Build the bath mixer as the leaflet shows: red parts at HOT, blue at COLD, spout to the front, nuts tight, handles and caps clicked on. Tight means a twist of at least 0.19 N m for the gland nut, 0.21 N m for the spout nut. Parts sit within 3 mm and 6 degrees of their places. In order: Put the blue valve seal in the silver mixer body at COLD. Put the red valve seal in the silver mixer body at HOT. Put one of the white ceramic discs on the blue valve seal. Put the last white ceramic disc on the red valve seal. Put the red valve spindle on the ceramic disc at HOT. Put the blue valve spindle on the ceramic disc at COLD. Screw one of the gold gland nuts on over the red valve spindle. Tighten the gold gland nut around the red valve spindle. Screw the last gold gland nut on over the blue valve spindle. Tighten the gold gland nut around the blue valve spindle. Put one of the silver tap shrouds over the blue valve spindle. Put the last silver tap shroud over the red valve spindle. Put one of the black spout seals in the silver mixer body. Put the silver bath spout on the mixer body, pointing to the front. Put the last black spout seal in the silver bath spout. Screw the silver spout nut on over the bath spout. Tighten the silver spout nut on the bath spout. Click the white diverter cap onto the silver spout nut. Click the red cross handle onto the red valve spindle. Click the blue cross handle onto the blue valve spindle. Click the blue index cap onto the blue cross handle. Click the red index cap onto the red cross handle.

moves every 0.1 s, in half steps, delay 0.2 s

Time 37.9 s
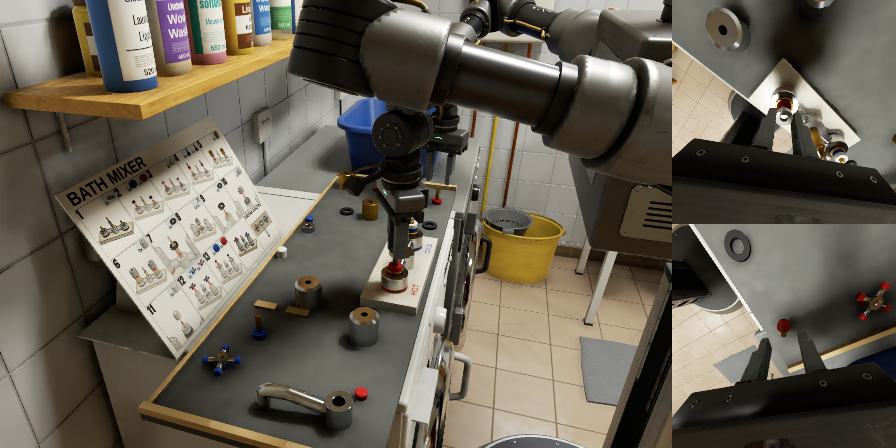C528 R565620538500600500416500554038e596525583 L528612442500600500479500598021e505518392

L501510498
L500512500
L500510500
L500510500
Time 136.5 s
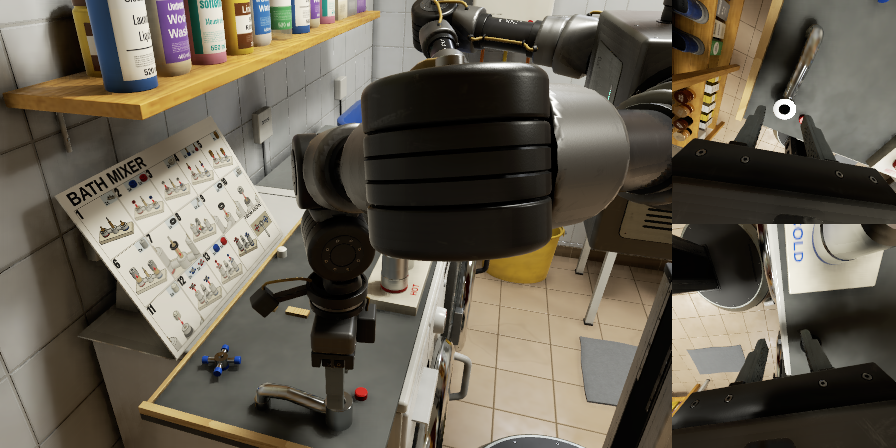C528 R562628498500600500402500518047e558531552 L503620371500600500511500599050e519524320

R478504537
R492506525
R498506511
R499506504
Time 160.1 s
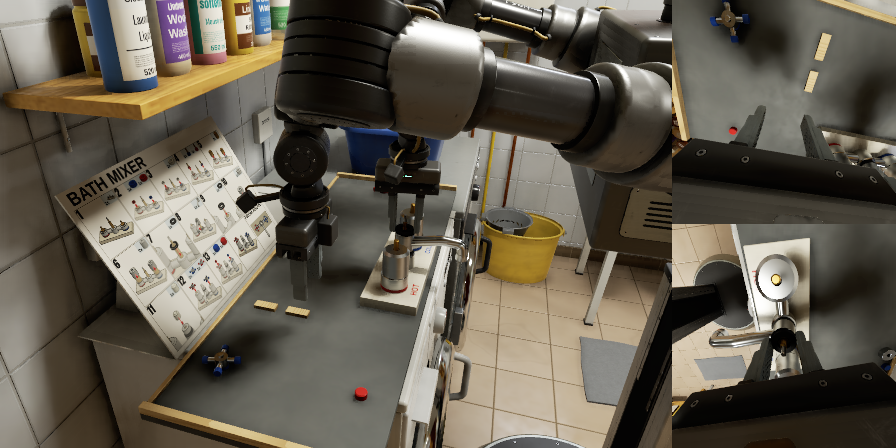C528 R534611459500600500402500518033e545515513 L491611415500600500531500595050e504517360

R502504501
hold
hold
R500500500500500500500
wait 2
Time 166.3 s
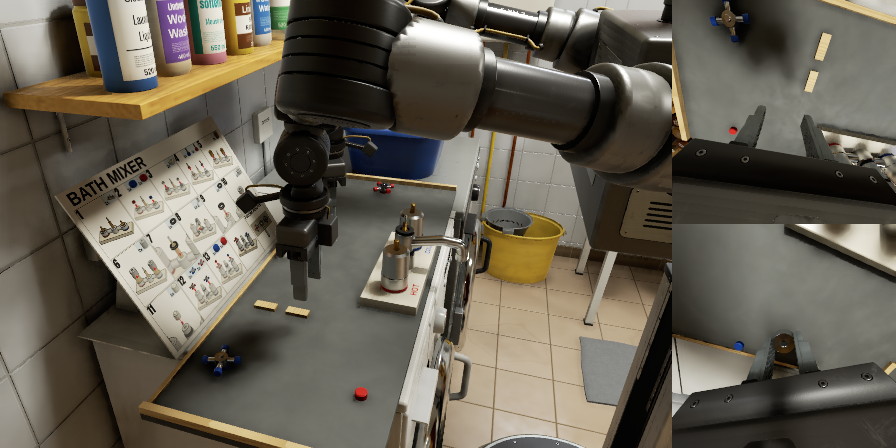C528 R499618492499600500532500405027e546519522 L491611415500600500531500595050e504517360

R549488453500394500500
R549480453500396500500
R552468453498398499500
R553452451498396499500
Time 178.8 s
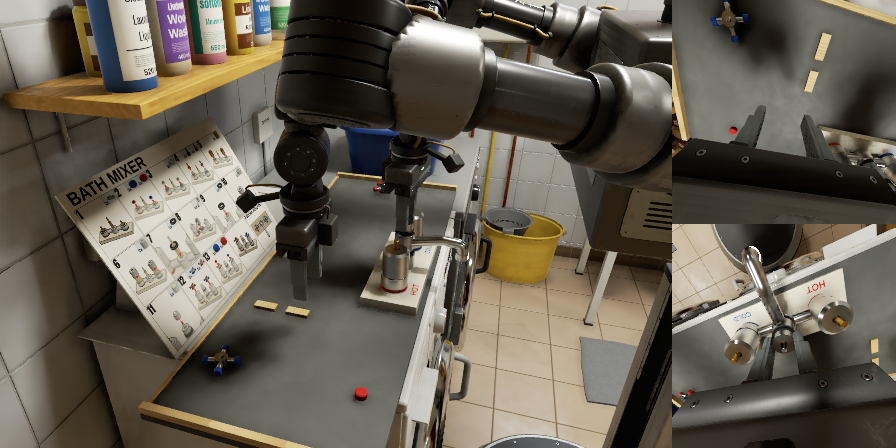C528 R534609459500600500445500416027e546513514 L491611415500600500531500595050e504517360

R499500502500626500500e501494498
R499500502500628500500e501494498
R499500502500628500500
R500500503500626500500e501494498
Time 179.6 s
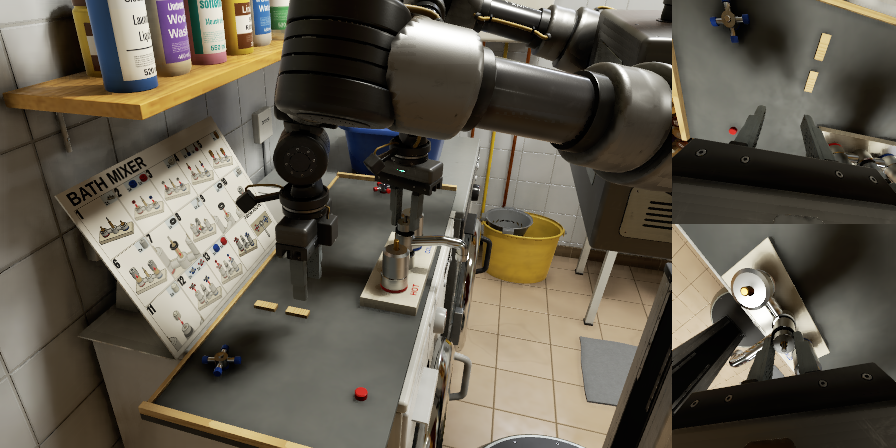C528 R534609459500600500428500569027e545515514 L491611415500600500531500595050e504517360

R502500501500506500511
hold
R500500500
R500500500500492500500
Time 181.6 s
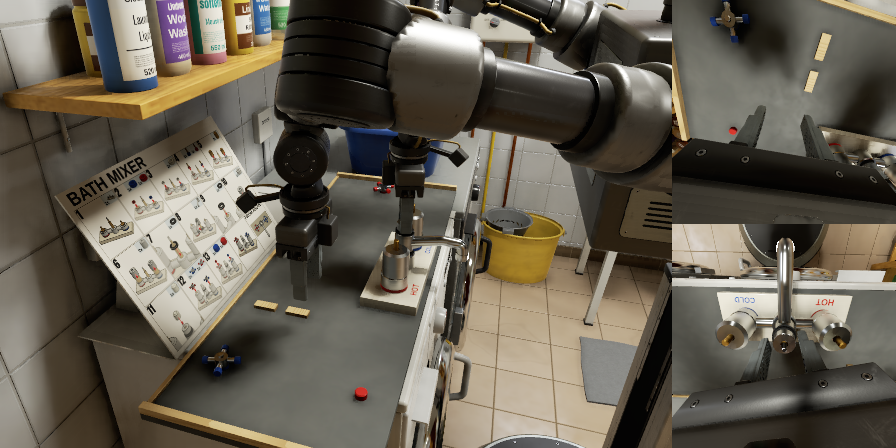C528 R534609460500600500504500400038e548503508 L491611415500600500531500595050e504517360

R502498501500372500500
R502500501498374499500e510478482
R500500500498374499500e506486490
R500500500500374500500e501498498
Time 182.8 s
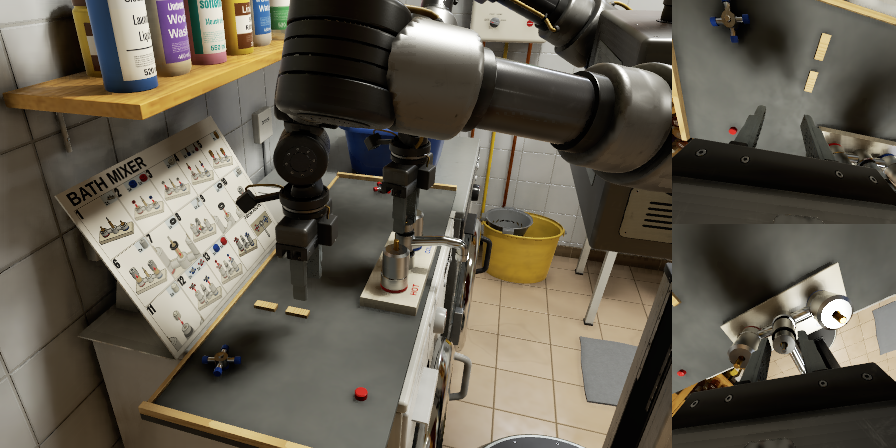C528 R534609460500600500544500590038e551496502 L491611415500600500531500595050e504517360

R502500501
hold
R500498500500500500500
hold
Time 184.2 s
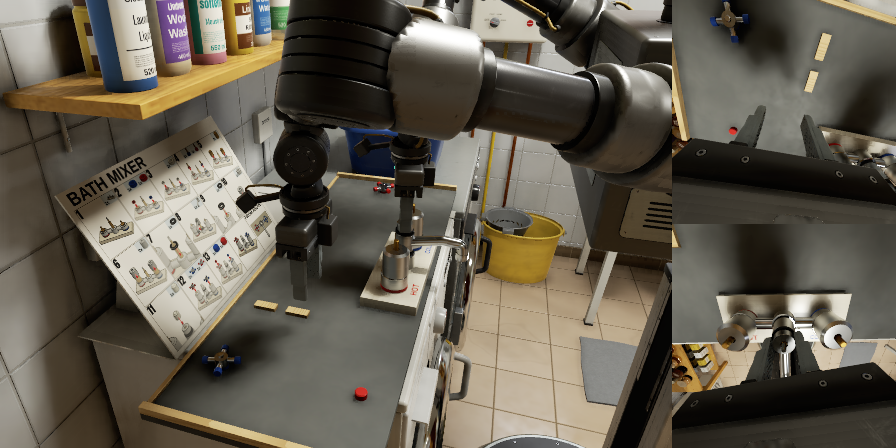C528 R534609460500600500511500599029e552495501 L491611415500600500531500595050e504517360

R500498503500626500500
R502498501500626500500
R503498500500626500500
R500498500500626500500e493518517
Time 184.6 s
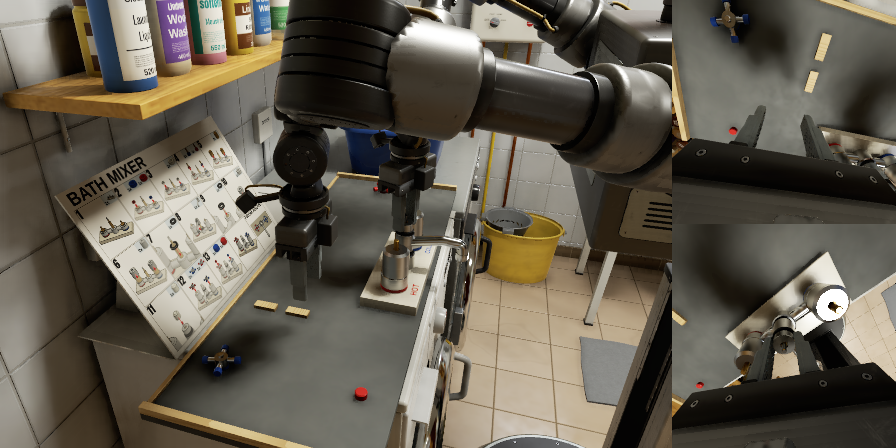C528 R534609460500600500576500565027e551498504 L491611415500600500531500595050e504517360

R500498500500626500500
R500498500500628500500
R500498500500626500500e495516512
R500498500500626500500
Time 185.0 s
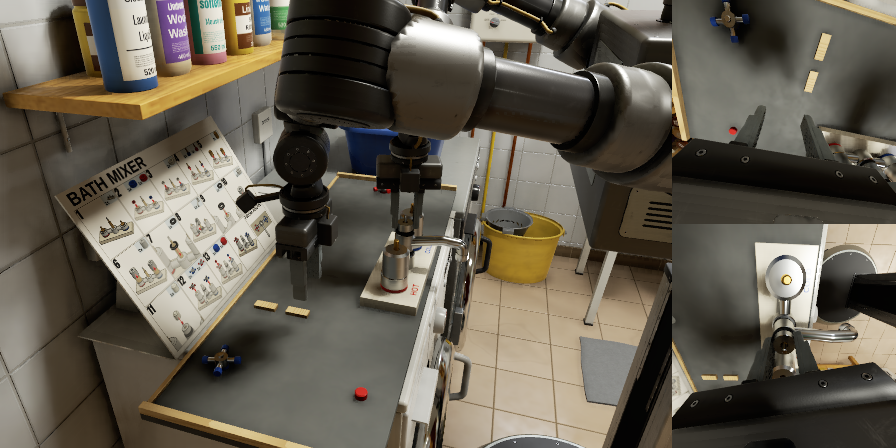C528 R534609460500600500599500483027e549502508 L491611415500600500531500595050e504517360

R500498500500626500500
R497498500500628500500
R497498500500626500500e495518512
R499498502500628500500
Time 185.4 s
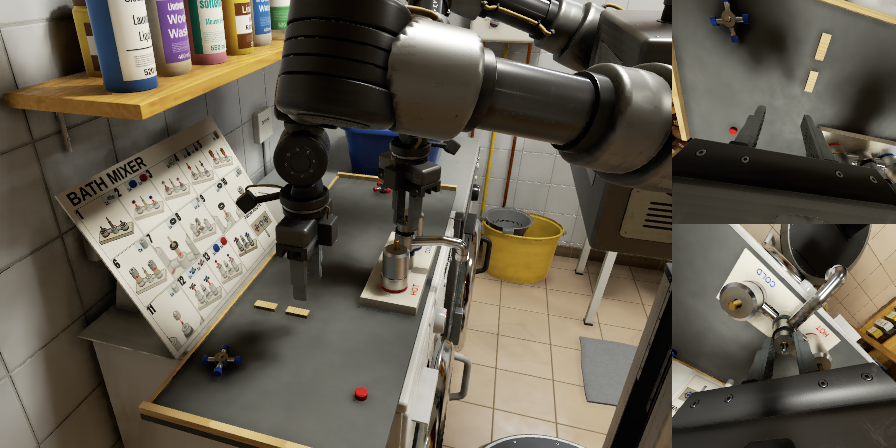C528 R534609460500600500550500413027e547506511 L491611415500600500531500595050e504517360

R499498502502626501500
R497498503502628501500
R497498503502628501500e496514507
R497498503500628500500
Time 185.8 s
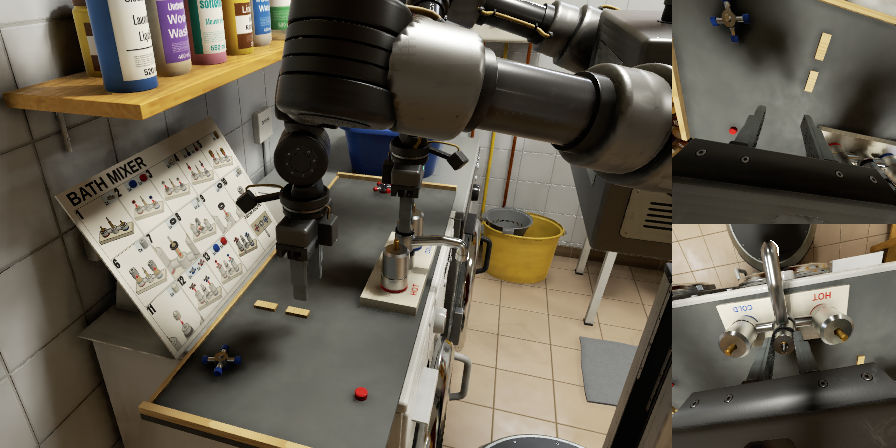C528 R535609459500600500466500406027e546511513 L491611414500600500531500595050e504517360

R499498504500626500500
R499498504500628500500
R499498504500626500500e501494498
R499498504501626498500
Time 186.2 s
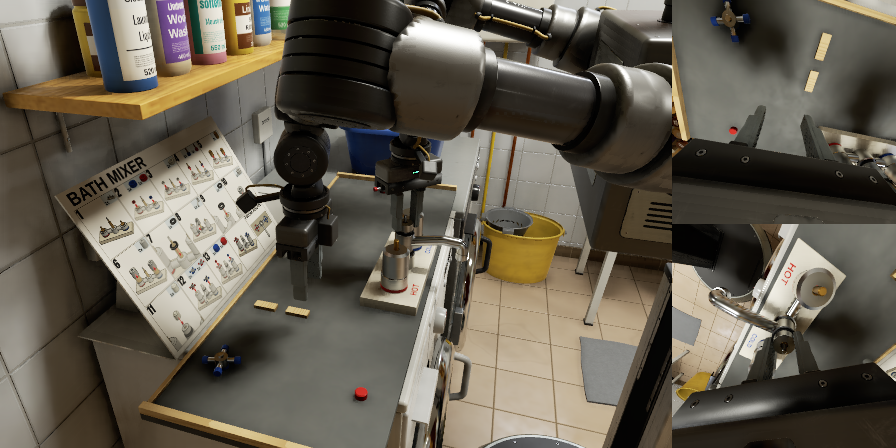C528 R534609459500600500406500467027e545515515 L491611414500600500531500595050e504517360

R500498506501626498500e501496498
R502498504501626498500
R502498504501620498500e499504502
R502498504501578498500
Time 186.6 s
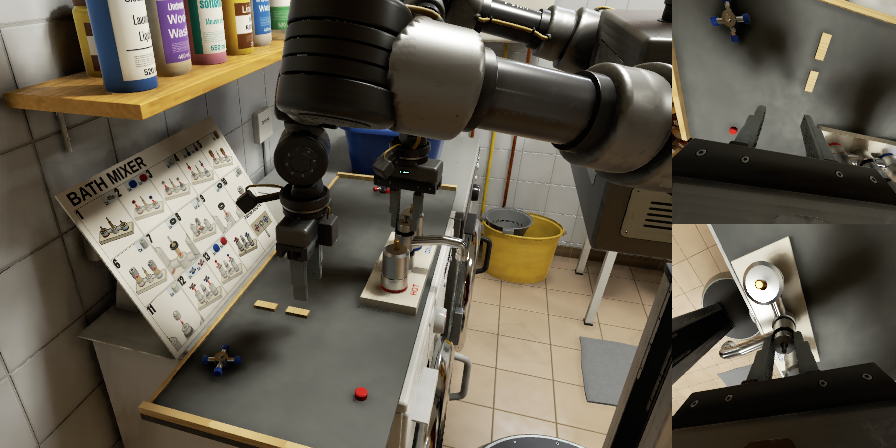C528 R534609459500600500414500551027e545516515 L491611414500600500531500595050e504517360

R502498504500534500514
R502498504500506500511
hold
hold
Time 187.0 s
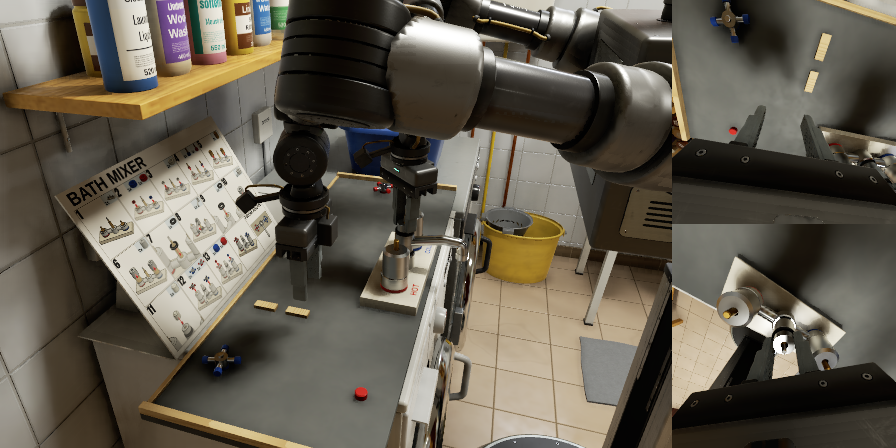C528 R534609459500600500455500589027e545517515 L491611414500600500531500595050e504517360

R501500498501492498500
R501500498500454500500e504484490
R501500498500412500500
R500500500500386500500
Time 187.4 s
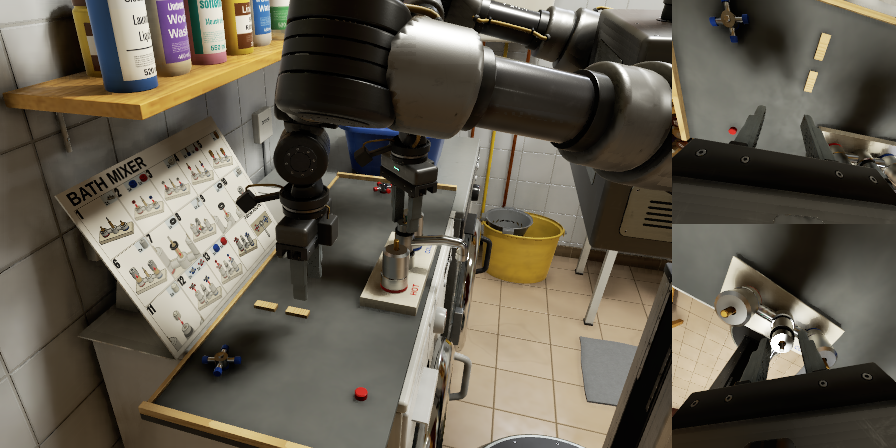C528 R534609460500600500454500589038e545517515 L491611415500600500531500595050e504517360

R502500501500380500500
R500498500500380500500
R500500500500380500500e505478491
R500500500500380500500
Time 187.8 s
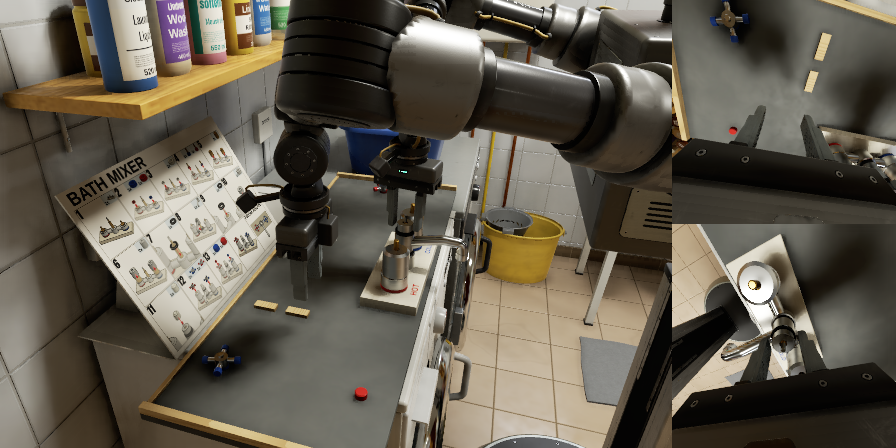C528 R534609460500600500408500539038e546513514 L491611415500600500531500595050e504517360

R500500500500380500500
R501498498500380500500e506478490
R500498500500380500500
R502498501500382500500
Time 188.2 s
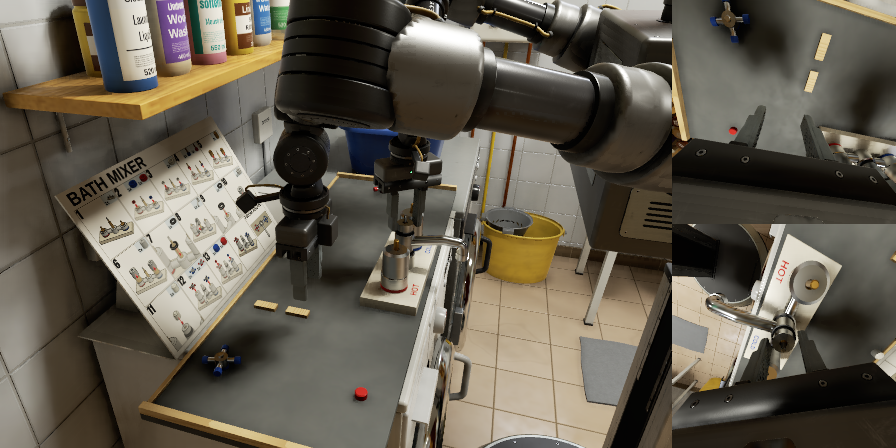C528 R534609460500600500409500458038e547509512 L491611415500600500531500595050e504517360

R502500501500382500500e506478490
R500500500499382502500
R500500500500380500500
R500500500500380500500e508478485
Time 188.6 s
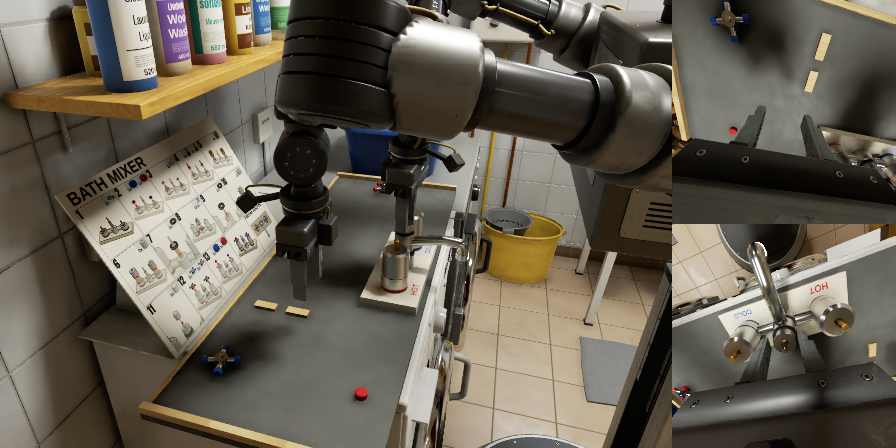C528 R534609460500600500469500405038e548505510 L491611415500600500531500595050e504517360

R500500500500386500500
R500498500500426500500
R501500498500468500481
R500500500
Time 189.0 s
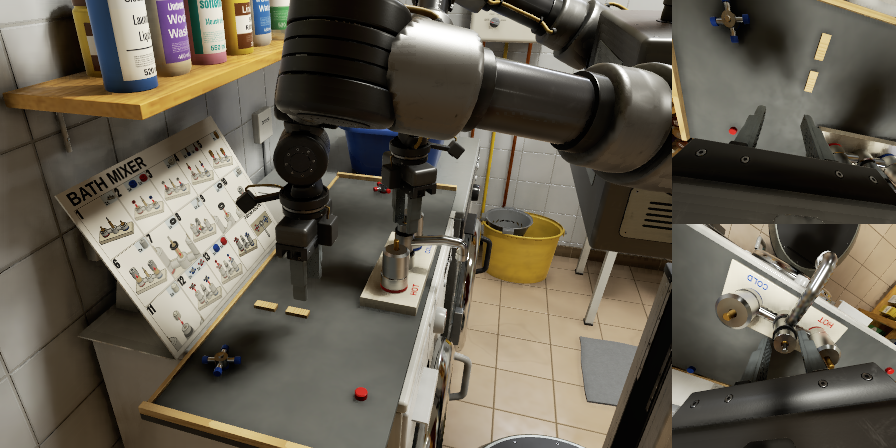C528 R534609460500600500549500413038e549501507 L491611415500600500531500595050e504517360

hold
hold
hold
hold
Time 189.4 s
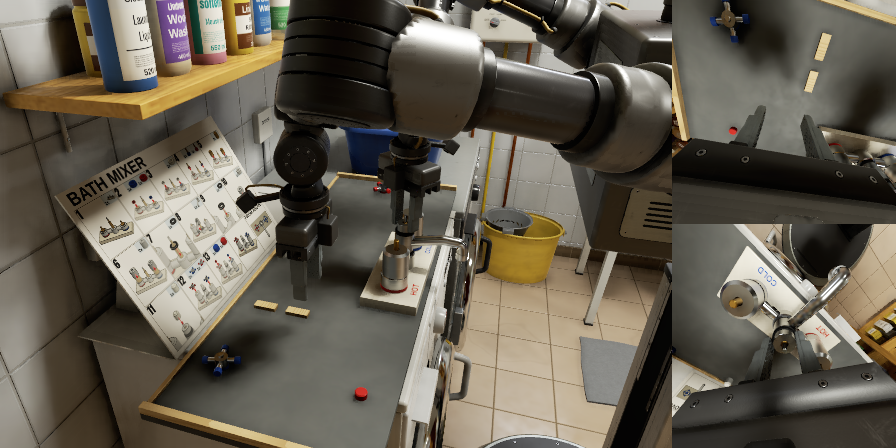C528 R534609460500600500561500420029e549501506 L491611415500600500531500595050e504517360

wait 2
R499500502500542500500
R499500502500582500500
R499500502500604500500e495514512
R499500502500608500500
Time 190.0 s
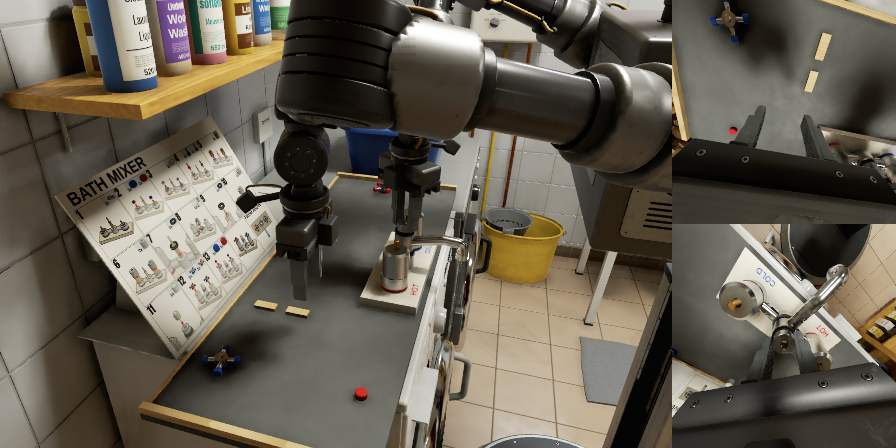C528 R534609460500600500553500415028e549501507 L491611415500600500531500595050e504517360

R499500502500608500500
R499500502500608500500
R499500502500606500500e495516509
R500498503500606500500
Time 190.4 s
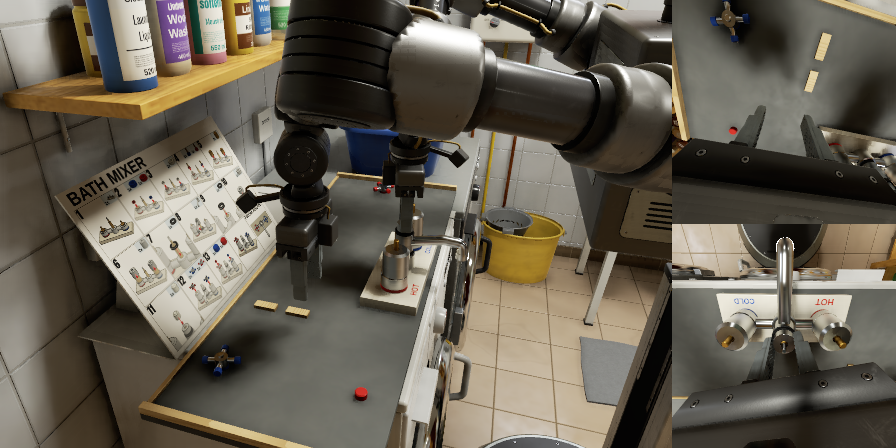C528 R534609460500600500483500402027e548505509 L491611414500600500531500595050e504517360

R500498503500608500500
R500498503500604500500
R500498503500590500500e498510506
R500498503500574500500
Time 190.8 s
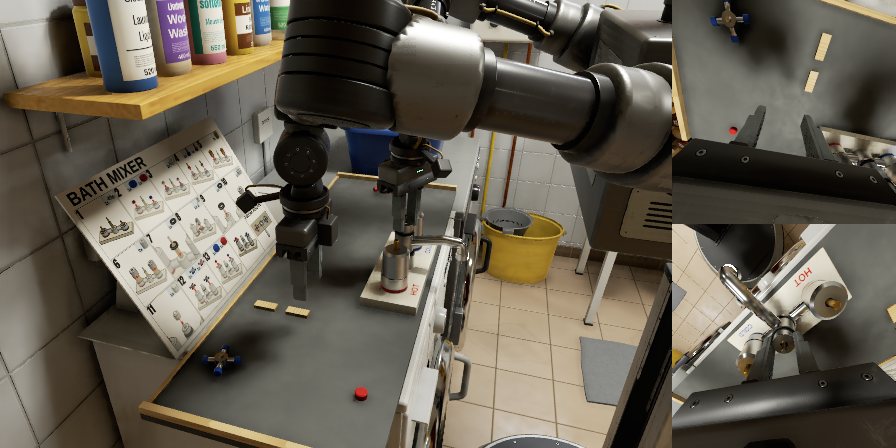C528 R534609459500600500421500439027e547508512 L491611414500600500531500595050e504517360

R500498503500556500500
R500498503500542500500
R500498503500532500500
R500498503500524500500
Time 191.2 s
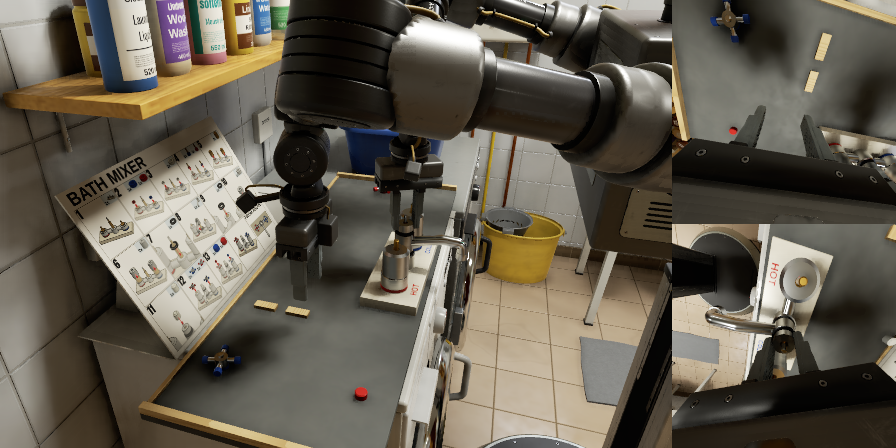C528 R534609459500600500401500488027e546511513 L491611414500600500531500595050e504517360

R500498503500514500500
hold
hold
R500498503500520500500
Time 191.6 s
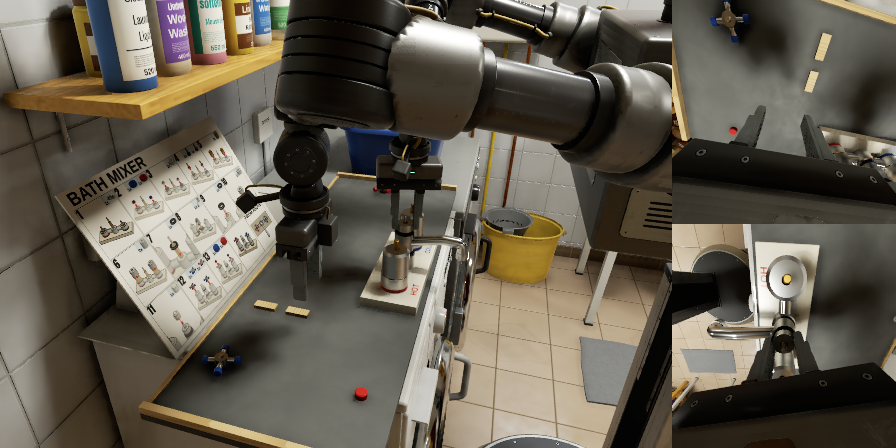C528 R534609459500600500400500506027e546512513 L491611414500600500531500595050e504517360

R500498503500540500500
R500498503500548500500
R500498503501544498500
R500498503501536498500
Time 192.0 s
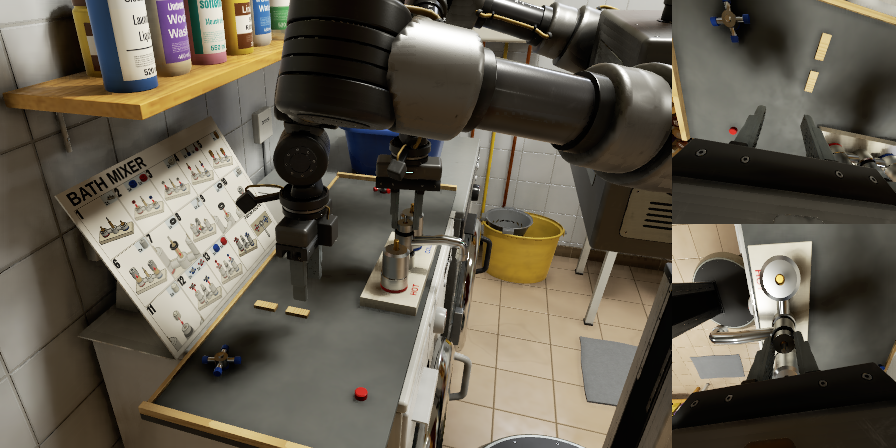C528 R534609459500600500402500519027e546513514 L491611414500600500531500595050e504517360

R500498503500528500500e501496498
R500498503500518500500
hold
hold
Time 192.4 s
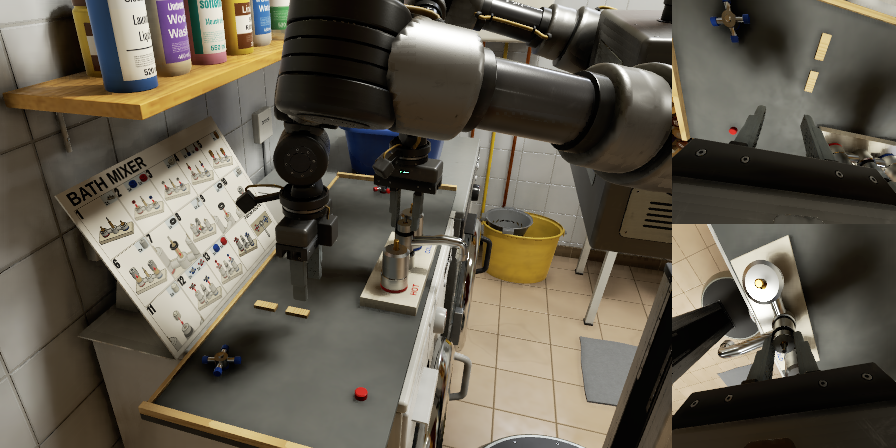C528 R534609459500600500410500543027e546514514 L491611414500600500531500595050e504517360

R500498503500500500515
R500498503500500500514
hold
hold
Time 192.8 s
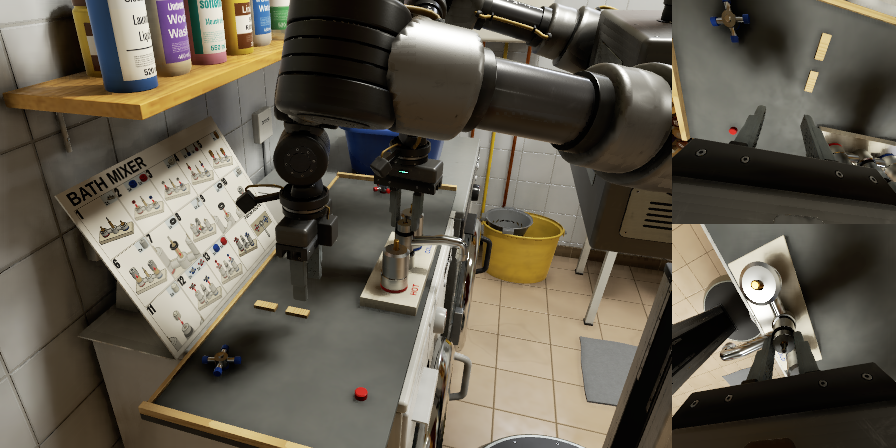C528 R534609459500600500411500546027e546513514 L491611415500600500531500595050e504517360

hold
hold
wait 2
R500498500
R500486500
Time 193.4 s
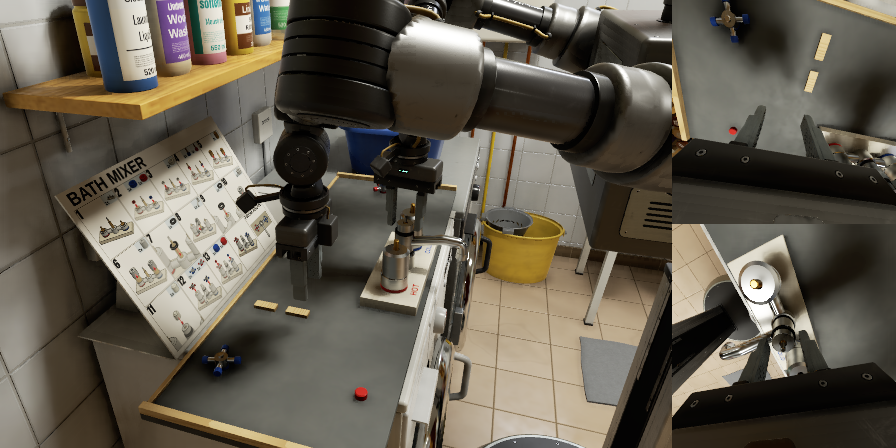C528 R534609460500600500411500546041e546513514 L491611415500600500531500595050e504517360

R502472501500502500507 L500498500500500500484
R501458511500506500500 L500494503
R500454527500512500500 L499490510
R501466554500522500500 L493498529502500504500
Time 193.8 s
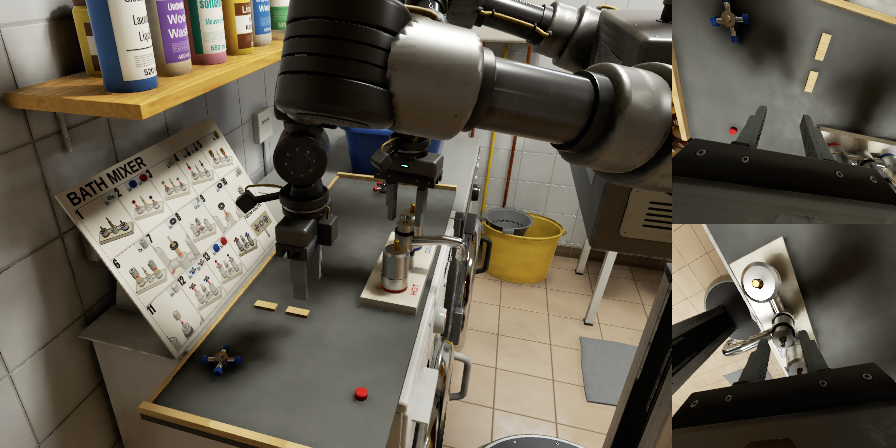C528 R534605460500600500412500547046e546511514 L491611415500600500531500595040e504517360

R501486575500532500500 L485508553502500507500
R500502588500536500500 L480518581502500507500
R498510594500538500500 L474522602503500508500
R499514595500540500500e529510579 L473526609502500510500
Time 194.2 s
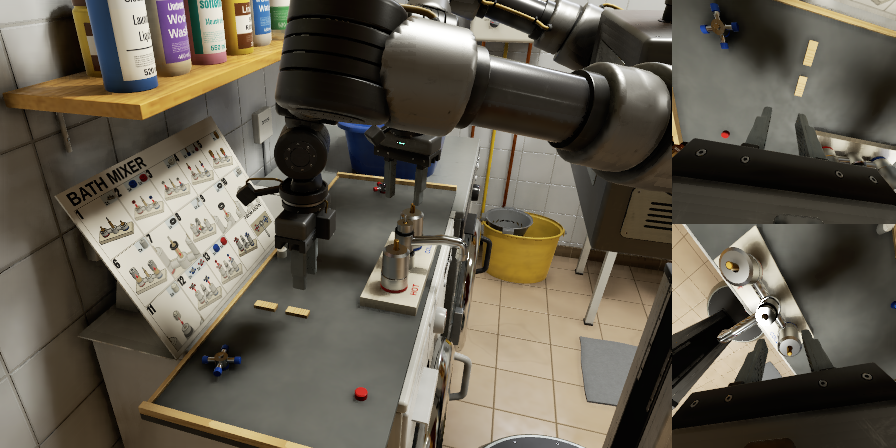C528 R534600471500600500421500561048e550507524 L489611421497600501531500595034e504518364

R502516592500540500500e533510577 L472524608504500511500
R502520589501538498500e532516570 L473524607504500511500
R500524591501540498500e534522570 L472524608505500510500
R499526589500540500500e536522566 L472524608503500508500
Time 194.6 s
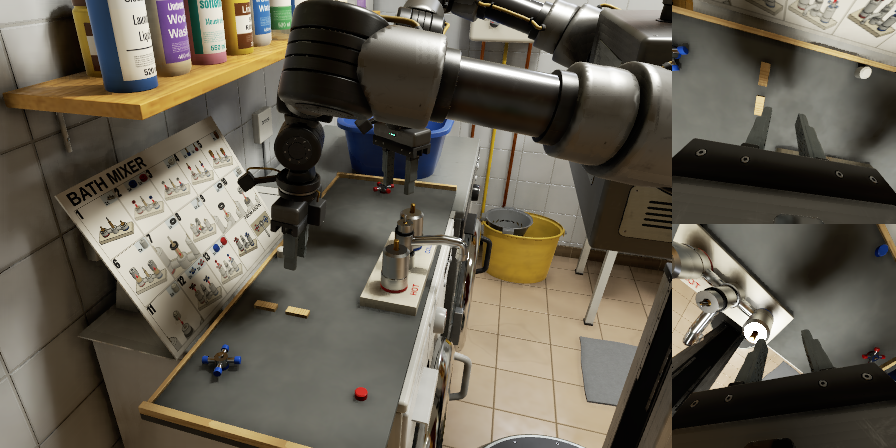C528 R534603490500600500440500580048e556510540 L484616443491600503531500595034e503522384

R500528591500540500500 L472526608502500510500
R500526591500538500500 L474522602504500511500
R500526591500538500500 L478520589504500511500
R502526589502538501500 L483516562
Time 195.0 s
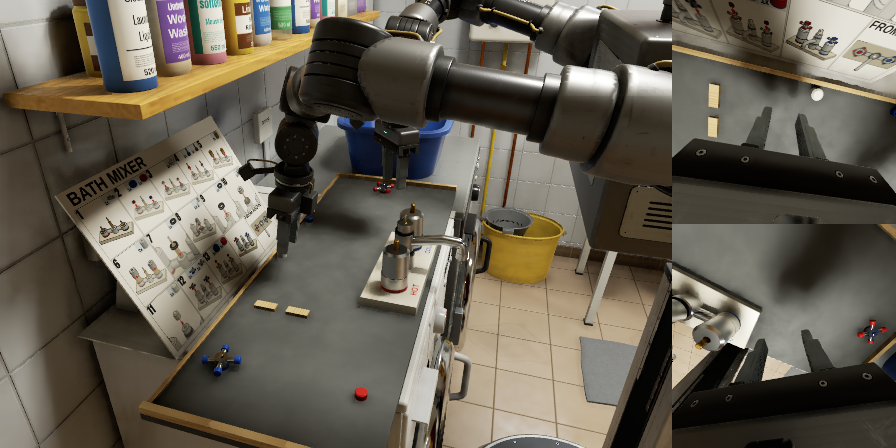C528 R534608508500600500465500594048e563514554 L478621465485599505531500595034e507528405

R500528588502538501500 L490514536
R499528589500540500500 L492510515
R499528589500540500500e541522541 L497508503
R499526589500540500500e539518537
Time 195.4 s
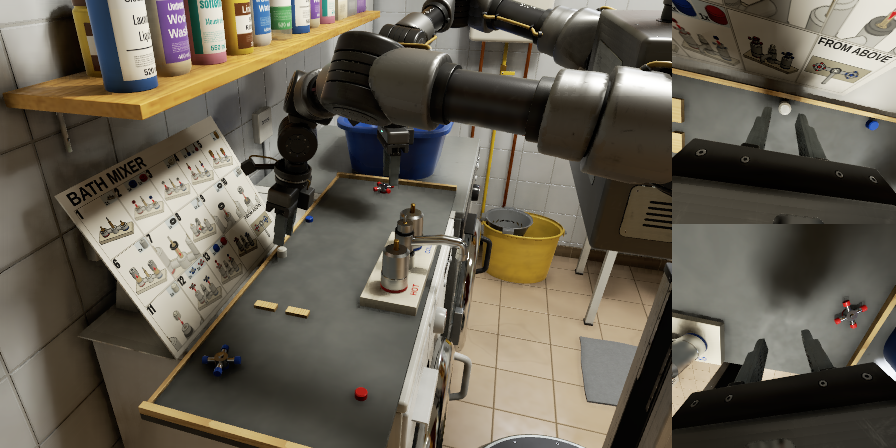C528 R534614526500600500490500600048e571520565 L475624476482598506531500595034e512534420

R502526589502538501500e536518532 L501502498
R501526586502536501500e533522529
R501526581502534501500e530518524
R500520561500526500500e521514516
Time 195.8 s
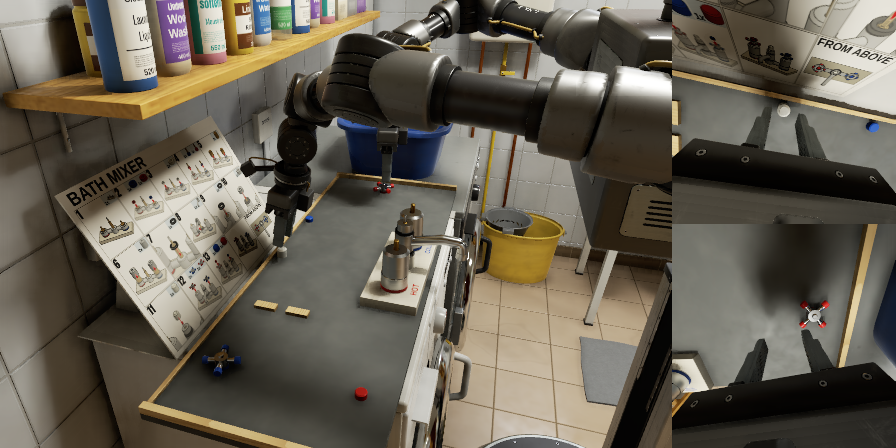C528 R534619544500600500518500598048e579524573 L475625476481598506531500595034e513535420

R500516540500518500500
R498510517
R499508504
hold
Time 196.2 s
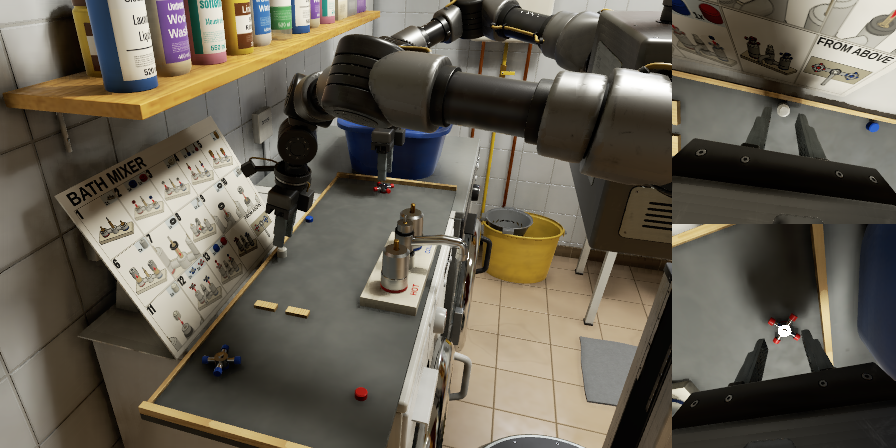C528 R534623556500600499534501594048e584527577 L475625476481598506531500595034e513535420

hold
hold
R500500500
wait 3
R501500498
R500502497
hold
hold
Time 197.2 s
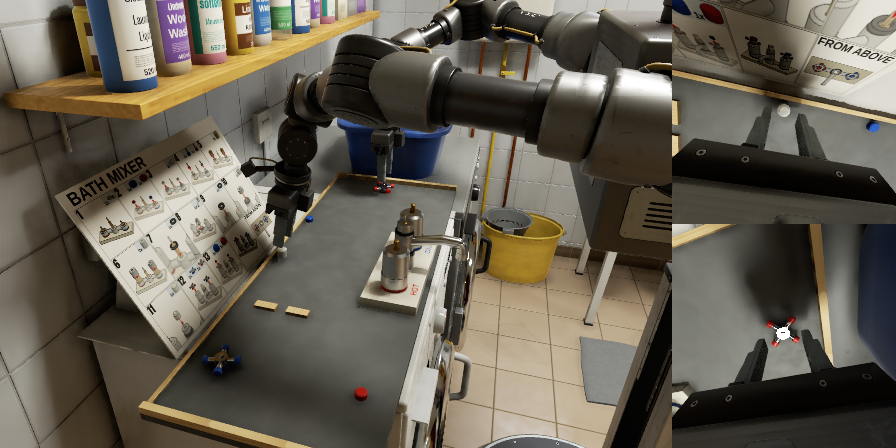C528 R533624556500600500534500594048e584528577 L475625476481598506531500595034e513535420

hold
L500514500
L500530500
L500540500
L499536502
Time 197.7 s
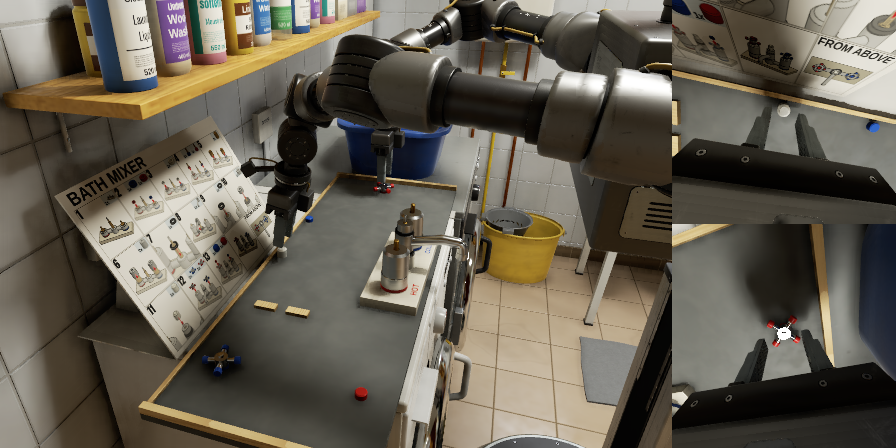C528 R533625555500600500534500594048e584528577 L475626476481598506531500595034e513535421

L500524500
hold
hold
hold
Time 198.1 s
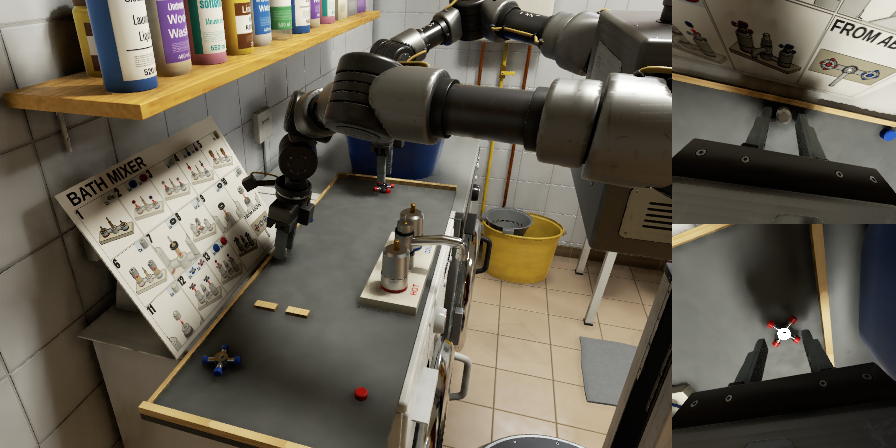C528 R533625555500600500534500594048e584528577 L475633477482598506531500595034e513541422

L498498499500500500475
hold
hold
hold
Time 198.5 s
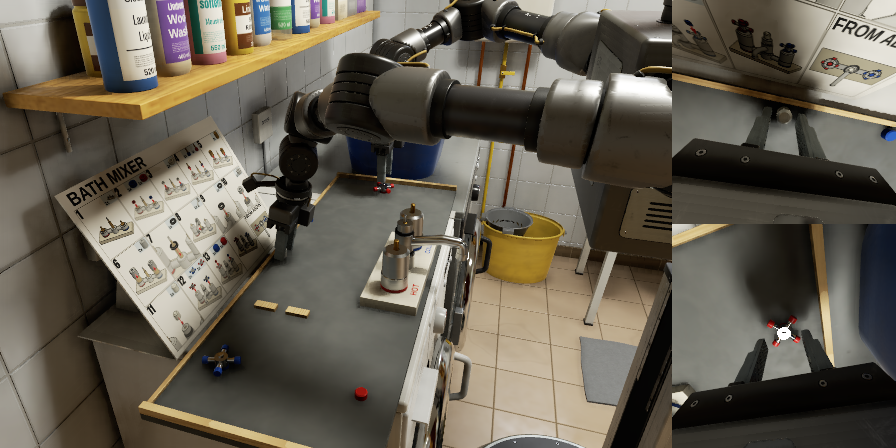C528 R533625555500600500534500594048e584528577 L475633476481598506531500595030e513541422

hold
hold
L503494500
L503482500
L515464495
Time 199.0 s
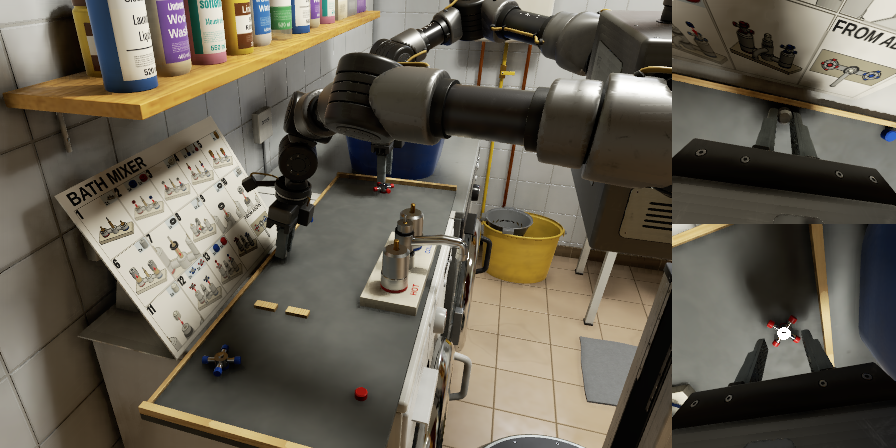C528 R533625555500600500534500594048e584528577 L475633476482598506531500595019e513540422

L537450488
R501498498 L564448482e483440459
L583452475e484446457
L597464471e488460463
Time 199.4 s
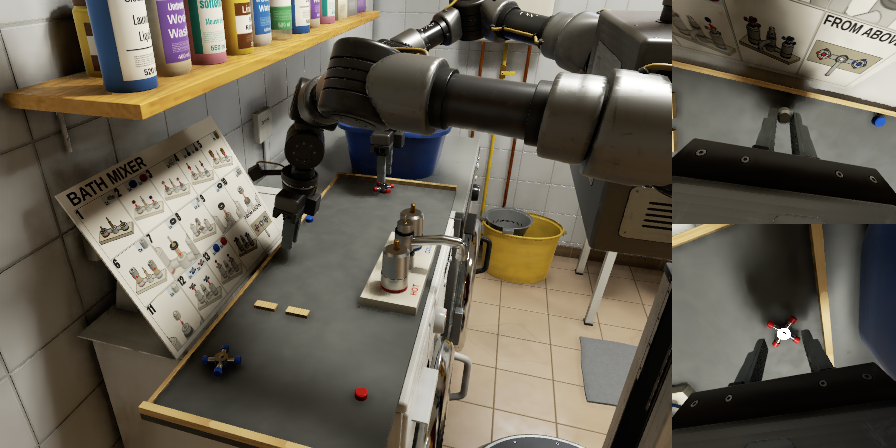C528 R533625555500600500534500594048e584528577 L480626475481598506531500595019e511535418

L604480469e489478470
L607486469e494480479
L607478469e499476489
L600460471e505460494
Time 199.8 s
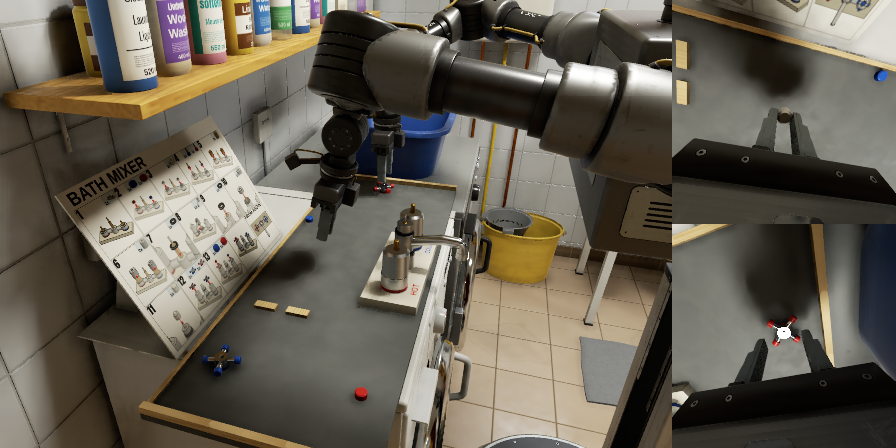C528 R533624555500600500534500594048e584528577 L499619469481598507531500595019e509527410

L589440474e517430502
L579428476e523416501
L575422478e533406505
L571432480e536412505
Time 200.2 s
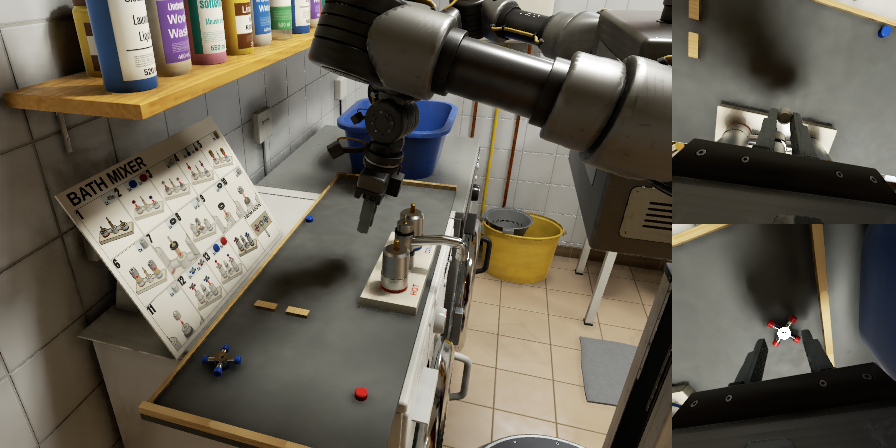C528 R533624555500600500534500594048e584528577 L518610464481598507531500595019e510518409

L564452482e530432505
L551474484
L536496489
L520510496
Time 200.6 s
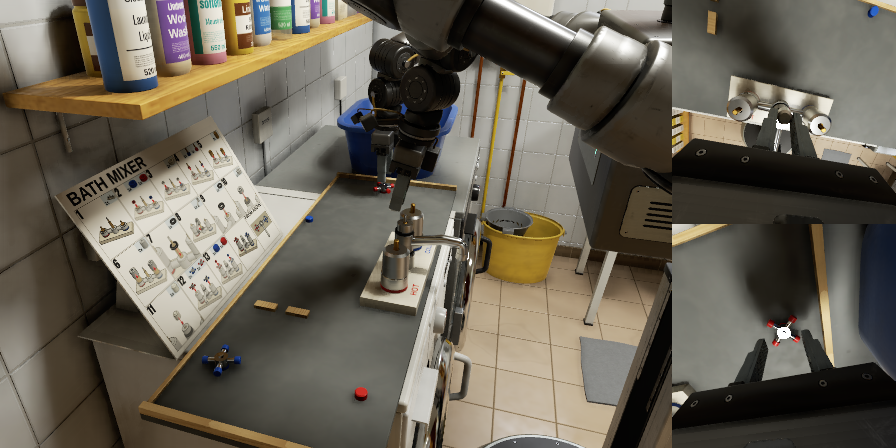C528 R534624555500600500534500594048e584528577 L531598460481598507531500595019e516502410

L507512498
L501508498
hold
hold
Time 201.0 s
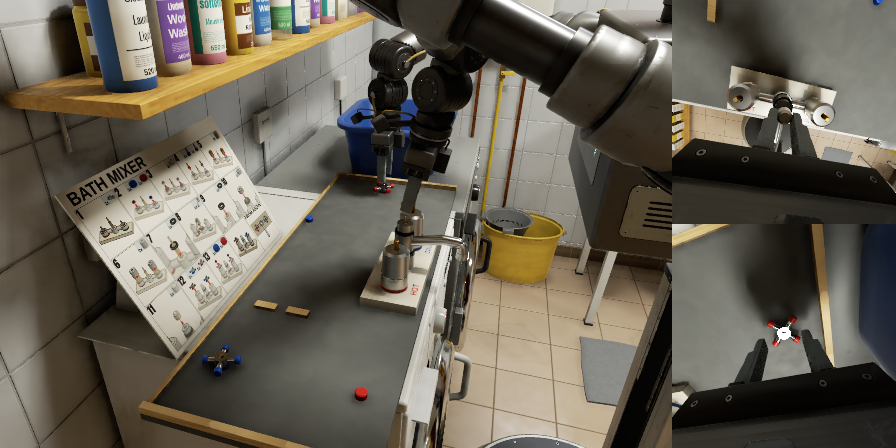C528 R533625555500600500534500594048e584528577 L535599459481598506531500595019e517501412

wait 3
L500502500
L500504500
L500508500
L500510500
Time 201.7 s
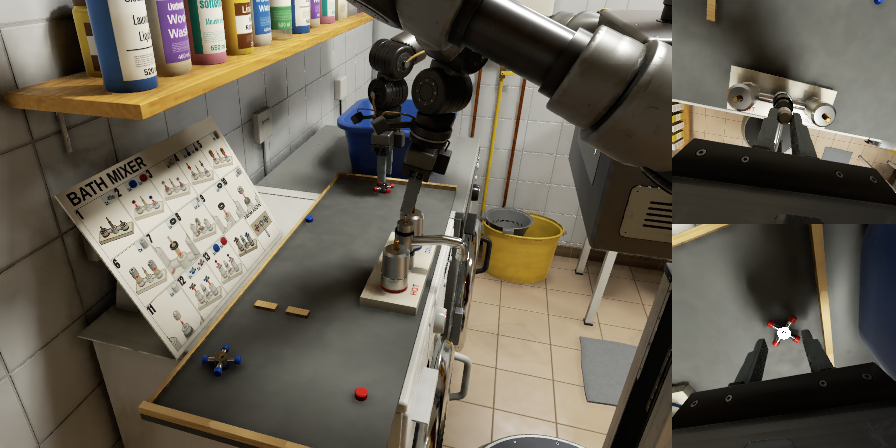C528 R533624555500600500534500594048e584528577 L535600459481598506531500595019e517502412

L502512501
L502512501
L500510500
L500510500
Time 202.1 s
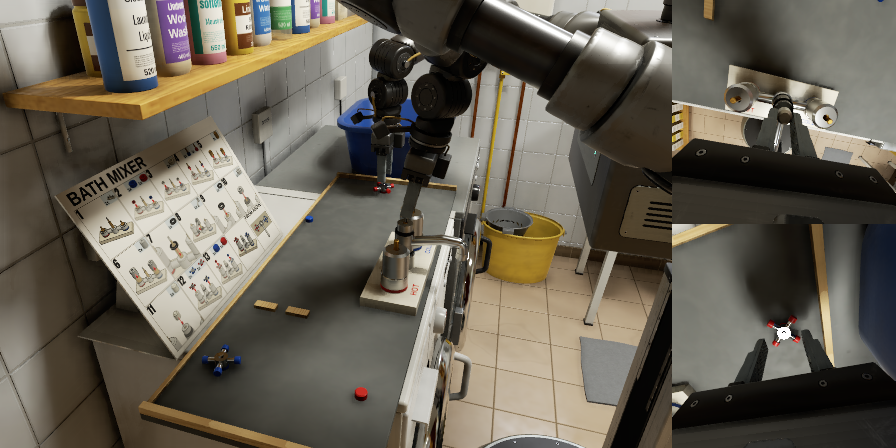C528 R533624555500600500534500594048e584528577 L535602459481598506531500595019e517503413

L501512498
L501512498
L500510500
L501512498
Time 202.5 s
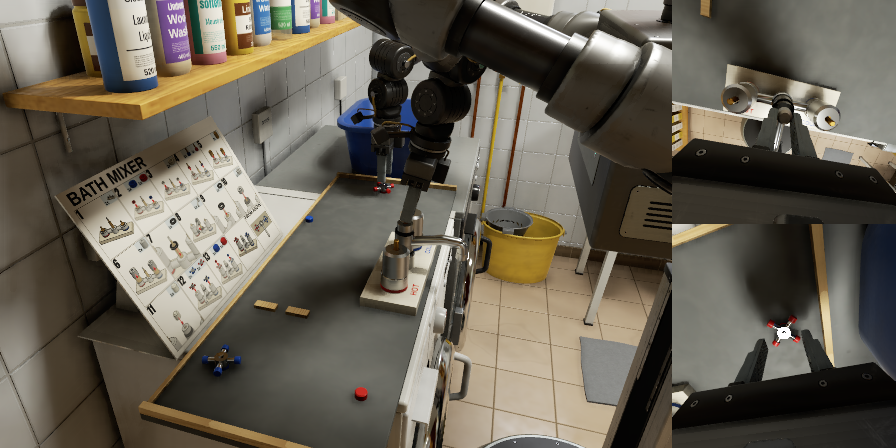C528 R533624555500600500534500594048e584528577 L535604459481598506531500595019e516505413

L501514498
L500500500
hold
hold
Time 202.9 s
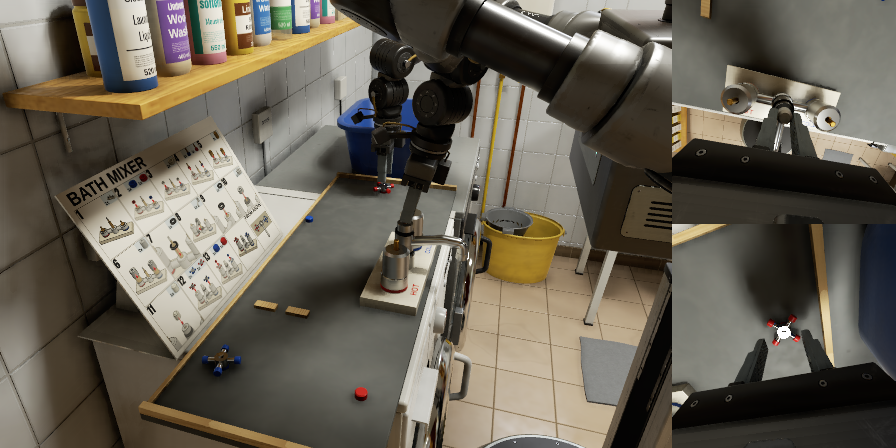C528 R534624555500600500534500594048e584528577 L535604459480598507531500595019e516505414

hold
hold
hold
R500508500500502500500 L500500500500500500514
